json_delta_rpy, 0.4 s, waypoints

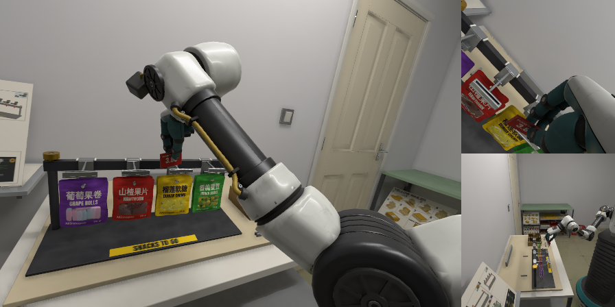R 673 -288 1102, 13 -23 -97, 90 -39 21, 0, tips 15 40 124, 23 53 125, 6 53 125, -11 42 56, -22 42 51. Base. Camera 357 63 1230, 44 -87 -24, -87 -48 14

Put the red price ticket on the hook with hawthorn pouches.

{"arm": {"position": {"x": 18.3, "y": 14.7, "z": 13.3}, "rotation": {"roll": -1.3, "pitch": -0.9, "yaw": 1.2}, "thumb": {"thumb_x": 2.3, "thumb_y": 16.7, "thumb_z": -6.4}, "index": {"index_x": -1.4, "index_y": -8.6, "index_z": -3.0}, "middle": {"middle_x": -0.4, "middle_y": -7.2, "middle_z": -3.8}, "ring": {"ring_x": 0.2, "ring_y": -0.1, "ring_z": 0.2}, "little": {"little_x": 0.4, "little_y": 0.0, "little_z": -0.1}}}
